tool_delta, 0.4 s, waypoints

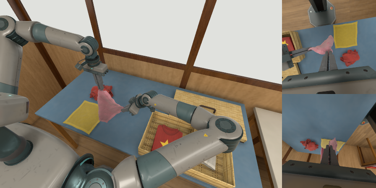R -110 681 507, -62 74 26, -39 0 -92, 3. L -239 531 562, 0 100 0, -93 0 38, 4. Base. Camera 1658, 1 72 69, 100 -1 0

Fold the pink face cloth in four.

R510498464500524499498 L500500518500500500496 B500500500
